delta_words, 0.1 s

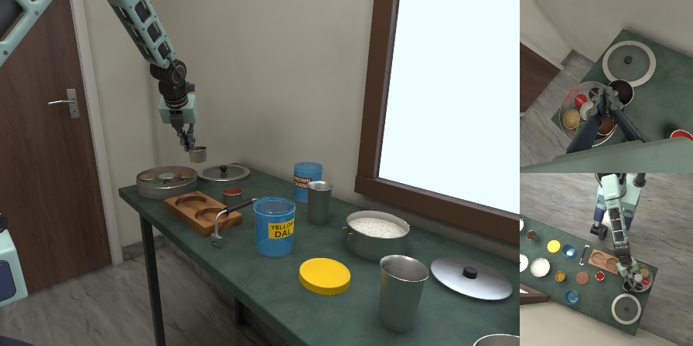R -227 230 1004, 0 82 58, 100 0 -1, 3. Camera 375, 0 31 95, 100 0 0

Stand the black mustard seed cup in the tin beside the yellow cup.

R left 44 down 3 away 21 ccw 4 close 3
